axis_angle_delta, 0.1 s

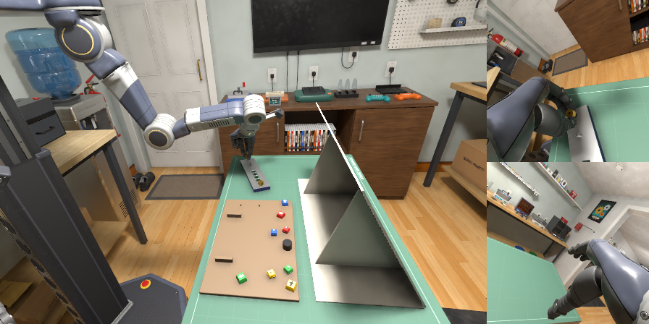R 485 -237 250, 64 -5 -77, 76 -6 64, 96, tips 15 -12 123, 21 106 124, 4 106 125, -13 107 122, -28 104 102. L 377 488 46, 0 1 -100, 75 -67 0, 7, tips 14 -35 124, 23 -58 125, 6 -57 124, -10 -43 56, -22 -42 51. Base. Camera 734 -234 471, -40 77 -49, 90 43 -7

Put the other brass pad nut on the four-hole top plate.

right position: 0.0 0.0 0.0; thumb: 0.0 0.0 0.0; index: 0.0 0.0 0.0; middle: 0.0 0.0 0.0; ring: 0.0 0.0 0.0
left position: 0.0 0.0 -0.1; rotation: 0.66 -0.74 -0.11 0.3; gripper: 0.0; thumb: 0.1 -1.1 -0.3; index: -0.1 0.6 -0.2; middle: 0.0 0.4 -0.2; ring: 0.0 0.0 0.0; little: 0.0 0.0 0.0
base: 0.0 0.0 0.0
